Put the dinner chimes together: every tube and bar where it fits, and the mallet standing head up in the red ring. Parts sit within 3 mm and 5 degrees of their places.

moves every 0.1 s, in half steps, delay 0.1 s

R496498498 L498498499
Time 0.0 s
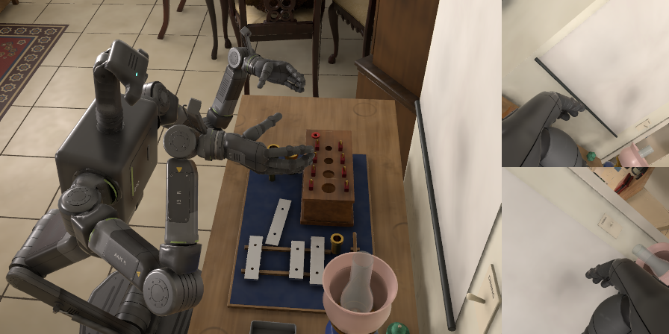C544 R514684466588498548548508412096t515488623i521606624m504606625r487607622l472604602e450743416 L513733582505494400400503495096t515512623i521394624m504394625r487393622l472396602e452808617

R496492500e506504510 L496492500e494494508
R493478501e517506529 L496478500e483478521
R490460502499500497500e524502546 L493460501499500497500e473458531
R490446502e524492555 L493446501e471442535
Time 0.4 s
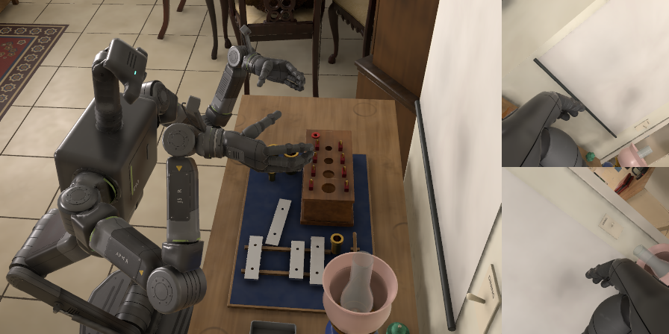C544 R513682466588499548548508413096t515488623i521606624m504606625r487607622l472604602e451743418 L513731582505494400400503495096t515512623i521394624m504394625r487393622l472396602e451806619

R493436501e522482558 L496438500e476432535
R498442499e514474552 L496442498e480434526
R501450498e506474541 L498448499e482440518
R501458498e501476534 L499456497e483446512
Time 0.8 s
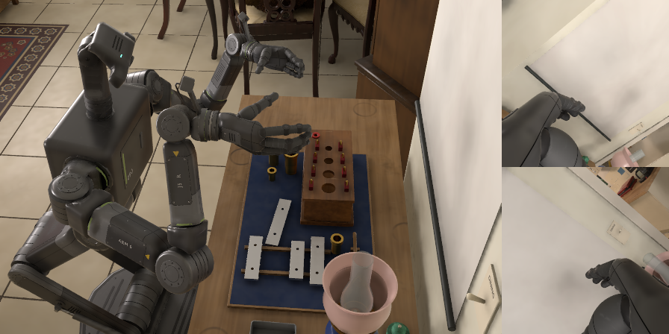C544 R512670466588498548548507413096t515488623i521606624m504606625r487607622l472604602e455740428 L512720582505494400400504495096t515512623i521394624m504394625r487393622l472396602e446794625

R497454496e501474534 L499454497e484446510
R499454497e502472537 L499454497e484444510
R499454497e503472539 L498452499e485444513
R501454498e505472543 L498452499e486444515
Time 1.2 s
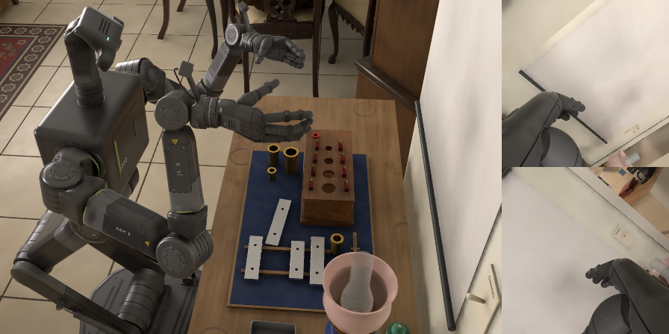C544 R513662466588498548548507412096t515488623i521606624m504606625r487607622l472604602e455735435 L512712582505494400400504495096t515512623i521394624m504394625r487393622l472396602e443784627

R501458498e504474545 L499458497e485446513
R502464496502500501500e504478549 L501462498502500501500e483448512
R500474496e504488551 L501472498e479454510
R500488496e506500550 Le484472510
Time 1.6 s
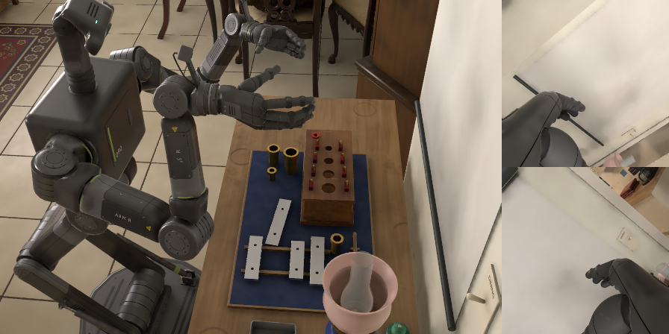C544 R513655466588498548548507413096t515488623i521606624m504606625r487607622l472604602e456730443 L513704582505494400400504495096t515512623i521394624m504394625r487393622l472396602e440774630

Re506506532 L499496497499500502500
hold
hold
hold
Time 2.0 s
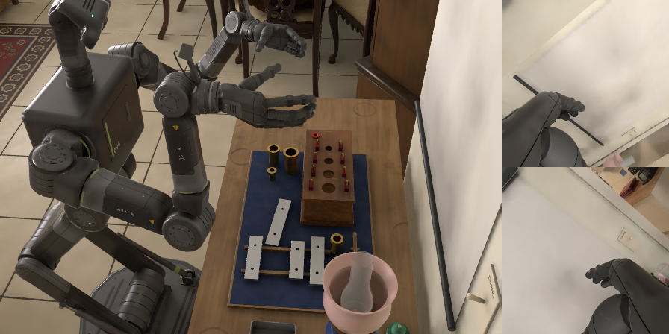C544 R514654466588498548548508413096t515488623i521606624m504606625r487607622l472604602e457731450 L513704582505494400400503495096t515512623i521394624m504394625r487393622l472396602e438770631

R496496498500500500500
B500497497
B498486489
B496472476
L494494486 B493457464
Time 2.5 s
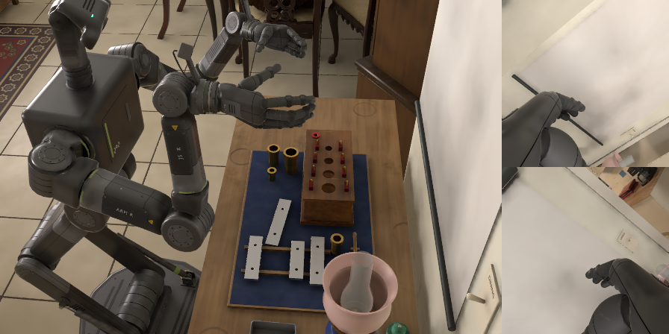C544 R513654464588499547547507412096t515488623i521606624m504606625r487607622l472604602e456731447 L513704581504494400400503496096t515512623i521394624m504394625r487393622l472396602e439770629

B491446454
B489440449
B489439448
B490441450
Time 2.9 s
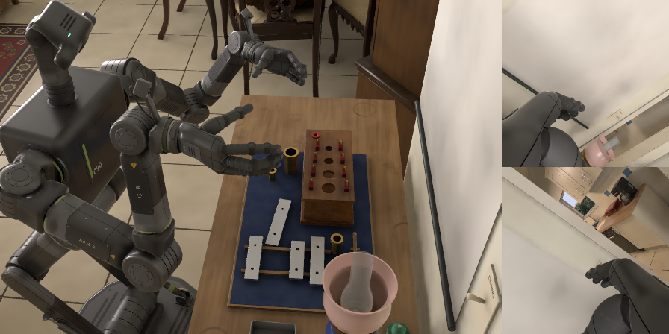C544 R495654428593498536536508407096t515488623i521606624m504606625r487607622l472604602e436731420 L509703544491495401400503508096t515512623i521394624m504394625r487393622l472396602e442770603

B491448456
B493459465
B495472476
B498487488
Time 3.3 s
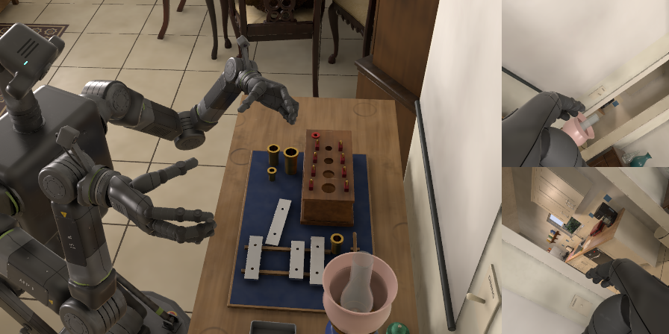C544 R472654396597498524524508403096t515488623i521606624m504606625r487607622l472604602e414730396 L501703509479495402402503521096t515512623i521394624m504394625r487393622l472396602e441770576

hold
hold
hold
hold
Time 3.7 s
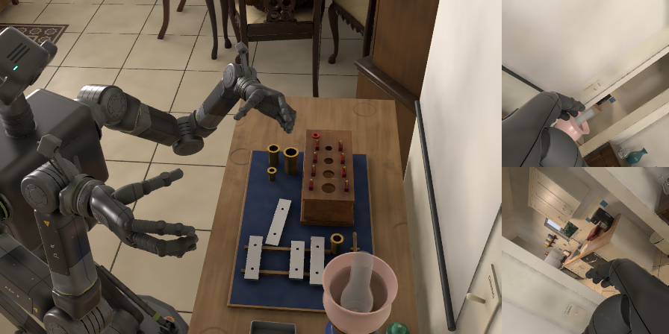C544 R469654393598499522522507403096t515488623i521606624m504606625r487607622l472604602e410730393 L500704505477494403403503523096t515512623i521394624m504394625r487393622l472396602e441771572

hold
hold
hold
hold
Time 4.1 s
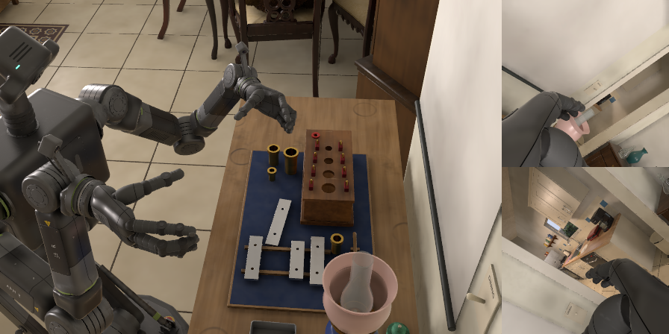C544 R468654392598498522522508403096t515488623i521606624m504606625r487607622l472604602e409731392 L499703504477494403403503523096t515512623i521394624m504394625r487393622l472396602e441770572

R497498501
R496498498 L496498498i499500500m500505500r500501500
Li497500500m500529496r500518501l500505503
Li496500500m501553477r501547490l503533506
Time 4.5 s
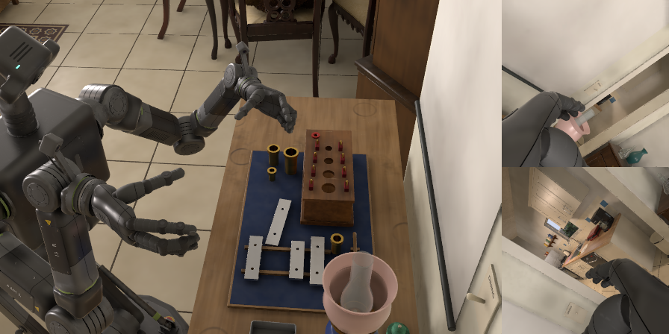C544 R468654393598498522522508403096t515488623i521606624m504606625r487607622l472604602e410731392 L500704505477494403403503523096t515512623i521394624m504395625r487393622l472396602e441770572

Li495500500m502552460r502562461l507560489
Lm502530456r502543450l507557460
Lm501510472r501517458l502528455
Lm500501489
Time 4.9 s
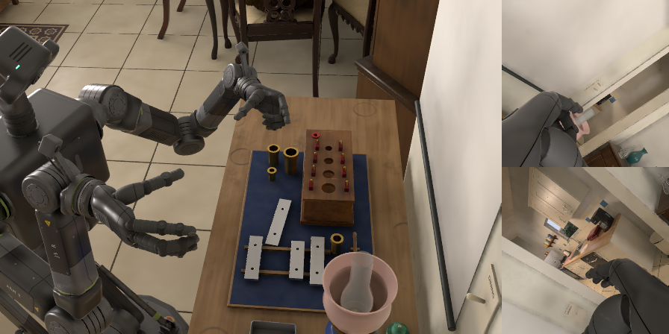C544 R468654392598498522522508403096t515488623i521606624m504606625r487607622l472604602e409731392 L500704504477494403403503523072t515512623i516395624m506454587r489458586l478457591e441771572

Lm500501497r501500493l500499489
Ll501500496
hold
hold
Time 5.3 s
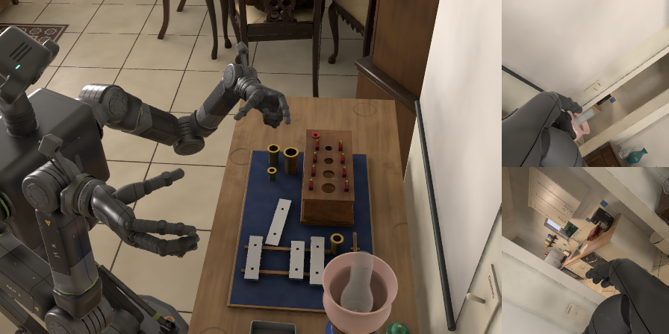C544 R468654392598498522522508403096t515488623i521606624m504606625r487607622l472604602e410731392 L500704504477494403403503523072t515512623i515395624m506456575r490459567l478461561e441771572

L501504498504496502500t500498501i500508502
L509516496508492502500t500493502i500513502
L518534491515484505500t500488501i500516501
L526550488522478509500t500487501i500512500
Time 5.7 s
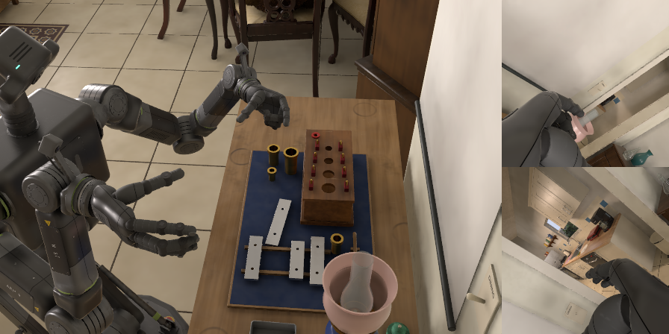C544 R468654392598498522522508403096t515488623i521606624m504606625r487607622l472604602e410731392 L501706504480497402402501520062t515508624i515405626m506457575r491459566l479461560e441770573

L531562487528472512500i500510500
L535566484528468512500i500511500
L535568484528468512500t500496498i500505500
L536568482530468513500t500492499i500504500
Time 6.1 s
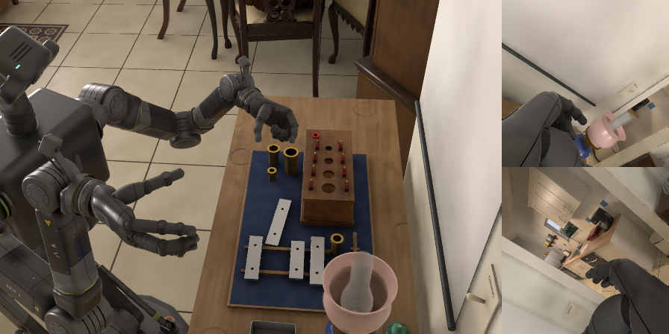C544 R468654392598498522522508403096t515488623i521606624m504606625r487607622l472604602e409731392 L508718501498513401400492501043t515497625i515420626m506457575r491459566l479461560e439769577

L536568482531468513500t500490500i500502500
L536568482530468513500t500498500i500504499l500500499
L536566482530468513500t500489499i501514498m500500498r500500498l500500498
L538568481530468513500t500497500i499500500m500500499r499500500l500500499
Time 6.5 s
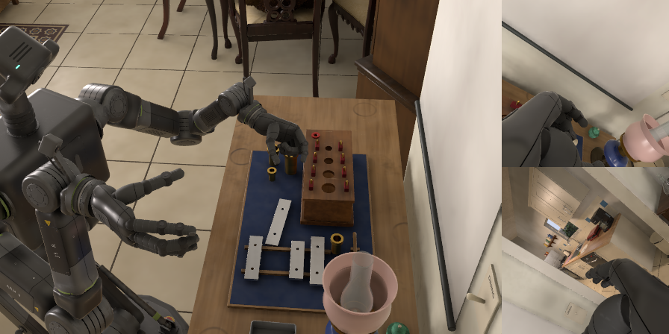C544 R468654392598498522522508403096t515488623i521606624m504606625r487607622l472604602e409731392 L516732499516532406403485479033t515489624i515424625m506457575r491459566l479461560e440768577

L538568481530468511500t500499500i500497501
L538570481530470511500t500501500i500493501m500500501r500500501l500500501
L538568481530470513500
L538568481530468513500t500499500i500499500
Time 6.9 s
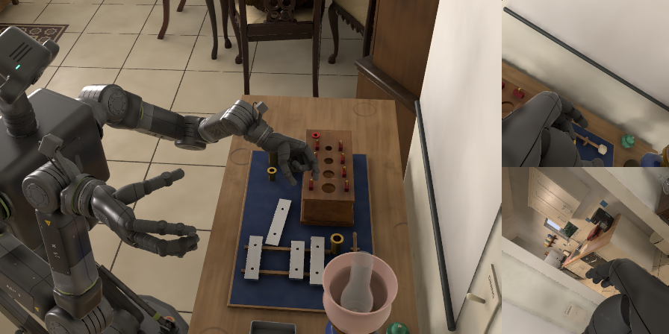C544 R468654392598498522522508403096t515488623i521606624m504606625r487607622l472604602e410730392 L524747496530551419411484457030t515485624i515423626m506457574r490459566l478461559e445768571

L538568479530468513500
L538568479530468513500
L539568479530470513500
L541572480530470513500
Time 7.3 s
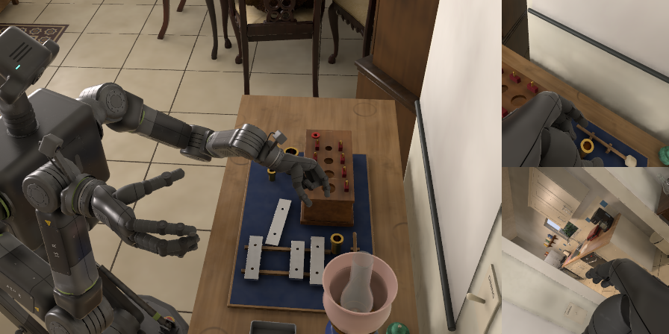C544 R468654392598498522522508403096t515488623i521606624m504606625r487607622l472604602e410730393 L533761493540567438423487437029t515484624i515423626m506457574r490459566l478461560e451768560

L545578478529470510500
L545582478529470510500
L537572480526472511500
L523556485524474510500e521486437
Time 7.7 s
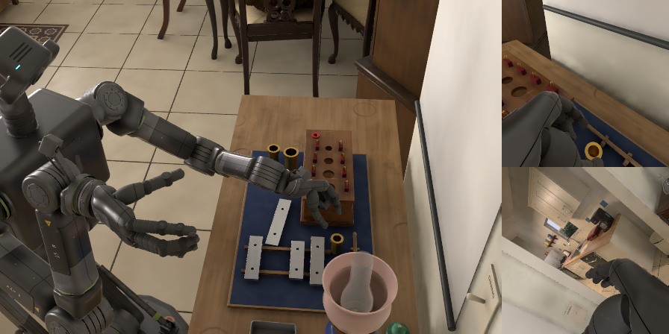C544 R468654392598498522522508403096t515488623i521606624m504606625r487607622l472604602e410730393 L542777490544580460438495422029t515484624i515423626m506457574r490459566l478461560e456768546

L509540491515484505500
L501530498
L499518502
L497506501500500500500
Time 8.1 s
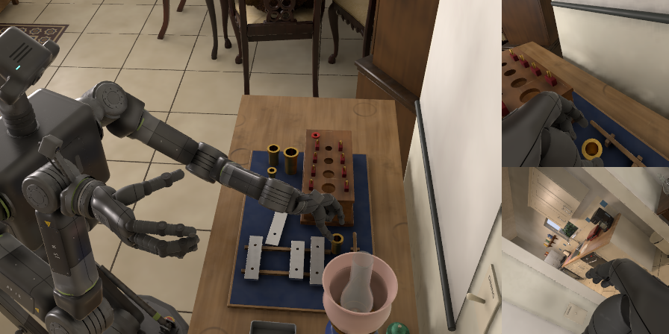C544 R468654392598498522522508403096t515488623i521606624m504606625r487607622l472604602e410730392 L544785489544585471445500416029t515484624i515423626m506457574r490459566l478461560e458767538

hold
hold
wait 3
L497494501
hold
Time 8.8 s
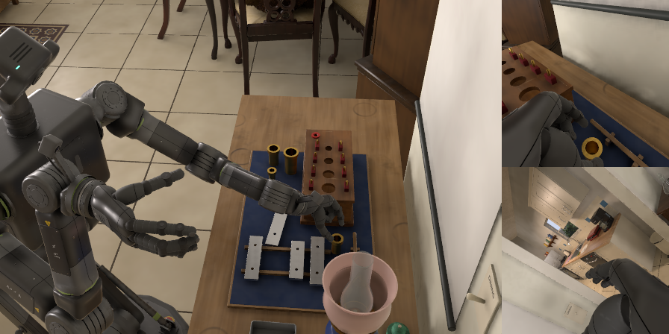C544 R468654392598498522522508403096t515488623i521606624m504606625r487607622l472604602e410730392 L544786489544585471445500416029t515484624i515423626m506457574r490459566l478461560e458768538

hold
hold
L500506500
L500516500
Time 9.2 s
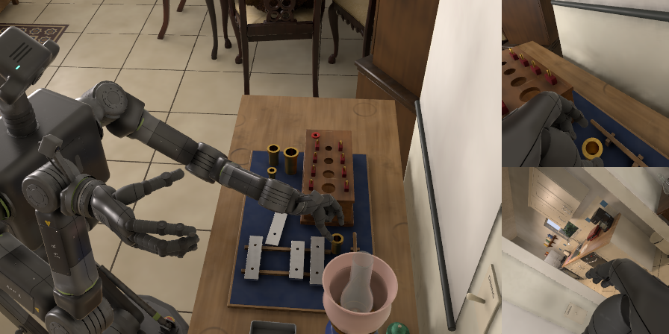C544 R468654392598498522522508403096t515488623i521606624m504606625r487607622l472604602e410730392 L544785489544585471445500416029t515484624i515423626m506457574r490459566l478461560e458767538

L501530498
L503534499
L501532498
L500524500
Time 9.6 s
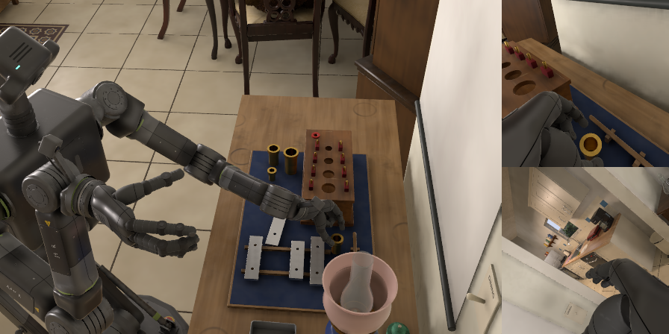C544 R468654392598498522522508403096t515488623i521606624m504606625r487607622l472604602e410730392 L545791489544585471445500416029t515484624i515423626m506457574r490459566l478461560e457769538

L498514499
hold
hold
Lt500497500i500503500
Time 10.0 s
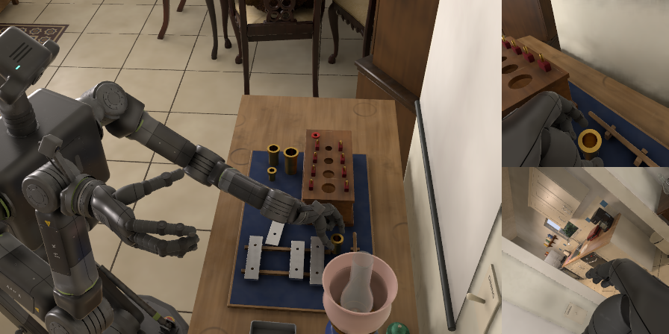C544 R468654392598498522522508403096t515488623i521606624m504606625r487607622l472604602e410730392 L545794489544585471445500416029t515484624i515423626m506457574r490459566l478461560e456770537

Lt500495500i500505500
Lt500495500i500505500
Lt500496500i500505500
Lt500496500i500505500
Lt500496500i500505500
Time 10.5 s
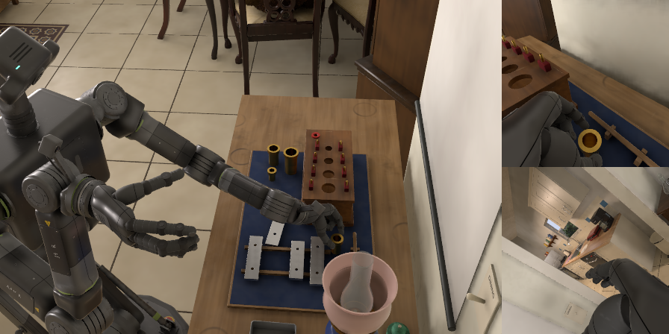C544 R468654392598498522522508403096t515488623i521606624m504606625r487607622l472604602e410730392 L545794489544585471445500416022t515479624i515428626m506457574r490459566l478461560e456770537

Lt500496500i500506500
Lt500499499i500503499
Lt500494499i500507498m500500499r500500498l501500499
Lt501489498i501510497m500500497r500500497l501500497
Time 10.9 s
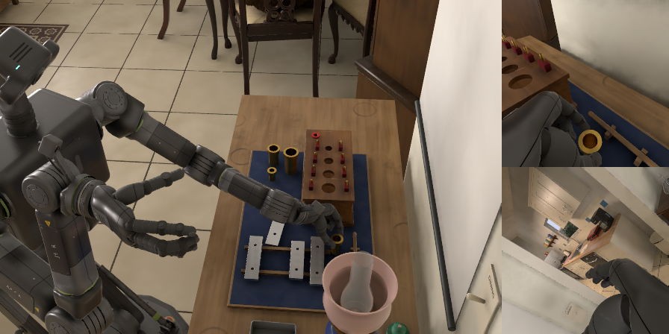C544 R468654392598498522522508403096t515488623i521606624m504606625r487607622l472604602e410730392 L545794489544585471445500416018t515478624i515432626m506457574r490459566l478461560e456770537

L498496499t501488498i501510498
L498486499t501488497i502511497m500500497r500500497l501500497
L498474499m500500497r500500497
L497456501t501489498i501512497m500500497l500500498
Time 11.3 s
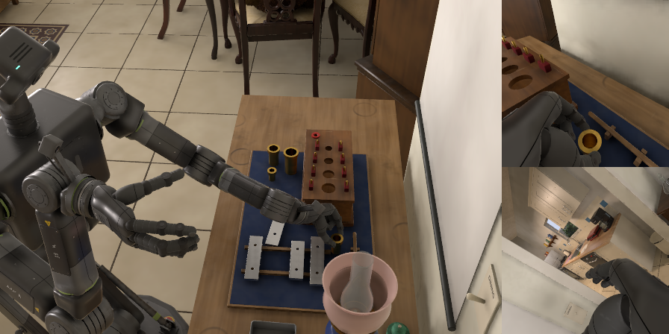C544 R468654392598498522522508403096t515488623i521606624m504606625r487607622l472604602e410730392 L545793488544585471445500416016t515476624i516432625m506457571r490460562l479461556e456769537

L497444501m500500497r500500497l500500498
L497446501
L498460499m500500497r500500497l500499498e513486500
L498480499
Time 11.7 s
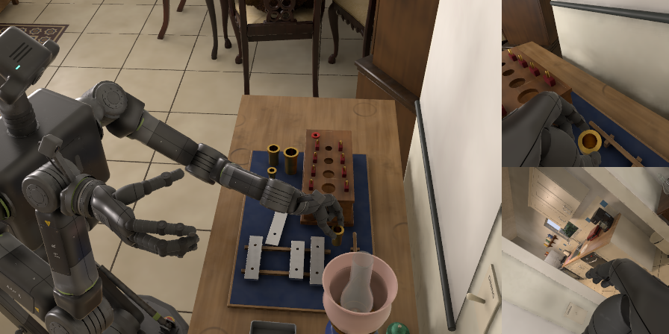C544 R468654392598498522522508403096t515488623i521606624m504606625r487607622l472604602e410730392 L545784489544585471445500416017t515476624i515433625m506457567r491460559l479461554e458767537

L498490499m500500497r499499498l500499498
hold
hold
L497484501500498500500m500499499r500499499l500499499
